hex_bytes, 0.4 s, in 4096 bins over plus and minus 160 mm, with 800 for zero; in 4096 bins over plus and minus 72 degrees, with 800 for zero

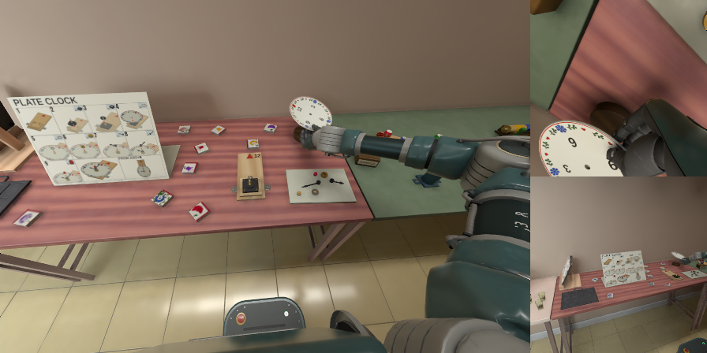R 192 441 590, -6 1 100, 0 100 -1, 0, tips 17 40 124, 21 53 126, 2 50 124, -12 46 121, -28 49 109. Base. Head -5 52. Camera 541, 0 79 62, 100 0 0

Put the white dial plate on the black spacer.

55F73055D7C28697C0FFF800800800800800800800800800800800800800800800800800800800800
